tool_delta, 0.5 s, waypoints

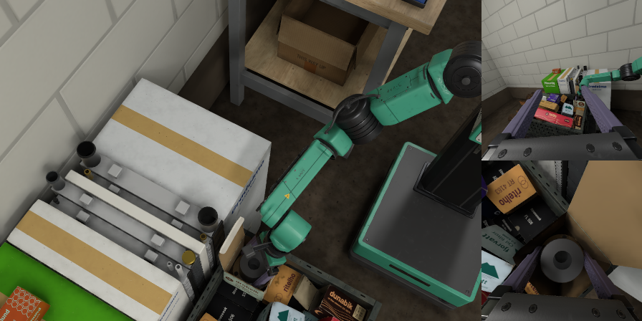R 35 1310 310, -38 91 -16, -29 5 96, 79. L 551 865 153, -99 11 10, 11 11 99, 80. Camera 1878, 1 91 42, 100 -1 0

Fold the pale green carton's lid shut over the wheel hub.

R513500463500500499500 L500500500500500500500
